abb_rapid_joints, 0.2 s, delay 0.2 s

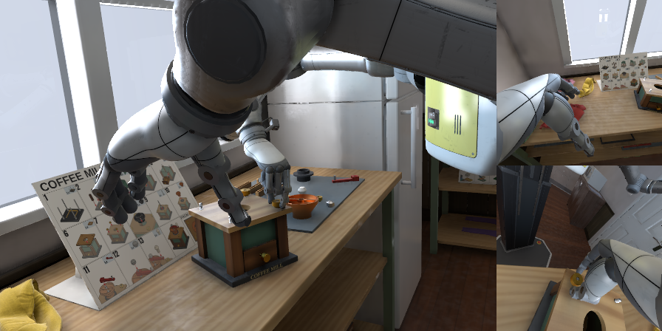R joints 79 65 -98 107 -50 50 96, 456 -141 157, 0 0 -100, -46 89 0, 17, tips 15 27 134, 17 72 135, 7 48 69, -11 46 61. L joints 23 80 0 105 110 -67 12, 582 418 342, -9 -50 -86, -94 33 -10, 104, tips 9 10 133, 25 -112 135, 6 -113 135, -11 -113 131. Torso joints 751. Base. Camera 514 845 473, 0 -97 -23, -100 2 -8
T_ROB_R: MoveAbsJ [79.4,65.2,-98.2,107.5,-50.4,49.6,96.0], vmax, fine, tool0;
T_ROB_R: g_MoveTo 17.2;
T_ROB_R: Set_thumb [14.6,26.6,134.1];
T_ROB_R: Set_index [16.9,72.1,135.3];
T_ROB_R: Set_middle [7.3,48.0,68.6];
T_ROB_R: Set_ring [-10.7,46.0,60.6];
T_ROB_L: MoveAbsJ [22.6,79.7,0.0,104.8,110.3,-67.2,12.3], vmax, fine, tool0;
T_ROB_L: g_MoveTo 103.7;
T_ROB_L: Set_thumb [8.8,9.9,133.1];
T_ROB_L: Set_index [24.9,-112.5,134.8];
T_ROB_L: Set_middle [6.5,-112.6,135.3];
T_ROB_L: Set_ring [-11.3,-113.1,131.3];
Set_torso [750.8];
Set_base [0.0,0.0,0.0];

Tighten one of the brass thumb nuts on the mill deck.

T_ROB_R: MoveAbsJ [83.5,50.7,-97.5,95.8,-54.1,81.8,57.3], vmax, fine, tool0;
T_ROB_R: g_MoveTo 18.6;
T_ROB_R: Set_thumb [14.4,26.5,134.1];
T_ROB_R: Set_index [15.9,75.1,135.3];
T_ROB_R: Set_middle [6.3,46.7,76.3];
T_ROB_R: Set_ring [-10.7,44.1,70.5];
T_ROB_L: MoveAbsJ [22.4,79.7,0.2,104.9,110.4,-67.1,12.3], vmax, fine, tool0;
